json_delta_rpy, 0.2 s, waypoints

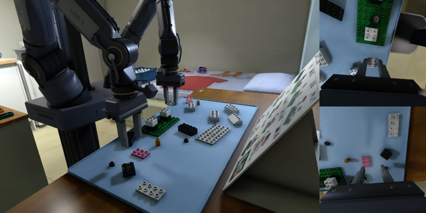R 445 -220 77, 0 0 -100, -2 -100 0, 46. L 370 124 60, 0 0 -100, -100 -6 0, 31. Base. Camera 801 -587 346, -53 77 -34, 83 55 -7

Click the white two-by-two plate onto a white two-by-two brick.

{"right": {"position": {"x": 0.0, "y": -0.1, "z": 0.0}}, "left": {"position": {"x": 5.2, "y": -47.7, "z": 15.9}, "rotation": {"roll": 0.0, "pitch": 0.0, "yaw": -0.9}, "grip": 0.00}, "base": {"forward": 0.0, "left": 0.1, "turn_left": 0.0}}
